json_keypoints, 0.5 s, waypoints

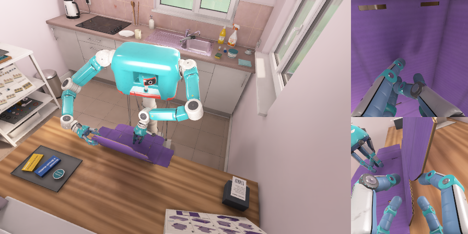R 471 -211 958, 26 93 -27, 45 -36 -81, 39, tips 0 -26 123, 26 0 123, 0 26 123, -26 0 123. L 409 9 906, 31 -23 -92, 85 51 16, 0, tips 0 -21 110, 18 0 131, 0 -27 132, -18 0 131. Base. Camera 1042 236 1840, -69 0 -72, -10 99 10
{"right": {"points": [439.0, -322.5, 990.0, 457.2, -200.5, 981.8, 484.0, -222.0, 933.9], "thumb": [0.0, -26.2, 122.7], "index": [26.0, 0.0, 122.9], "middle": [0.0, 26.2, 123.0], "ring": [-26.0, 0.0, 123.2]}, "left": {"points": [371.4, 35.9, 1016.4, 417.6, 14.0, 907.4, 400.7, 3.8, 904.1], "thumb": [0.0, -21.4, 109.8], "index": [17.8, 0.0, 130.6], "middle": [0.0, -27.2, 131.8], "ring": [-18.0, 0.0, 130.8]}, "base": [0.0, 0.0, 0.000]}

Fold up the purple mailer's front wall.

{"right": {"points": [377.5, -355.5, 992.6, 386.0, -233.3, 976.1, 429.0, -255.2, 941.8], "thumb": [0.0, -26.3, 122.7], "index": [26.7, 0.0, 123.1], "middle": [0.0, 26.7, 123.0], "ring": [-26.5, 0.0, 123.3]}, "left": {"points": [458.4, 18.0, 1023.5, 459.0, 24.8, 903.2, 442.3, 13.8, 904.2], "thumb": [0.0, -22.2, 108.5], "index": [18.5, 0.0, 131.1], "middle": [0.0, -24.0, 130.7], "ring": [-17.9, 0.0, 130.8]}, "base": [-0.2, 0.0, 0.000]}
